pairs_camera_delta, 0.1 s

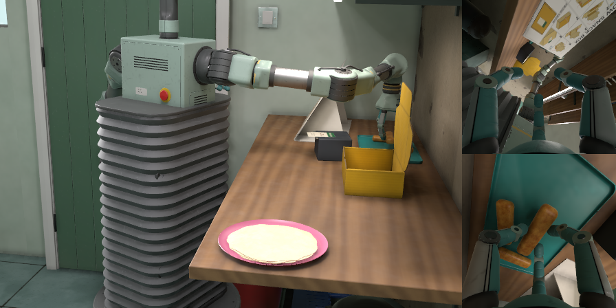R 544 -66 2052, -2 96 28, -98 -7 19, 36, tips 0 -29 146, 21 12 146, -21 12 146. L -37 -239 2319, 86 28 -42, 51 -55 66, 58, tips 0 37 146, 32 -19 146, -32 -19 147. Base. Camera 558, 2 -96 -28

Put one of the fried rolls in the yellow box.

R: position x=-22 y=-40 z=-39 rotation rx=-0.2 ry=+10.1 rz=+3.0 grip=-15 thumb thumb_x=+0 thumb_y=+4 thumb_z=-1 index index_x=-2 index_y=-2 index_z=-1 middle middle_x=+1 middle_y=-2 middle_z=-1 | L: position x=+0 y=+0 z=+0 grip=+1 thumb thumb_x=+0 thumb_y=+0 thumb_z=+0 index index_x=+1 index_y=+0 index_z=+0 middle middle_x=+0 middle_y=+0 middle_z=+0 | base forward=+0 left=+0 turn_left=+0.0
